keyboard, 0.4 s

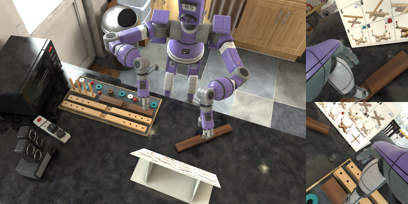R -34 1189 827, 0 100 0, 3 0 -100, 96, tips 15 -12 123, 24 105 124, 6 106 125, -10 40 66. L 277 1227 653, -4 100 1, -22 -2 97, 62, tips 15 -8 124, 21 -85 126, 4 -85 125, -13 -86 122. Base. Camera 1345, 1 82 57, 100 -1 0

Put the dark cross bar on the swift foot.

B 21 39 -12.4
